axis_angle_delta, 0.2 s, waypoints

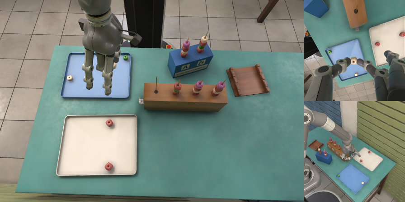R 487 4 997, 6 -1 -100, 98 -18 6, 15, tips 0 -22 175, 30 95 177, 0 17 177, -30 98 175. Base. Camera 797 184 1512, -36 -5 -93, -17 98 1

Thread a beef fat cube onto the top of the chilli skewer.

position: 0.6 4.6 2.6; rotation: 0.08 0.11 0.99 4.3; gripper: 0.1; thumb: 0.0 0.7 -0.2; index: 0.0 0.0 0.0; middle: 0.0 -1.1 -0.4; ring: 0.0 -0.2 0.0
base: 0.0 0.0 0.0
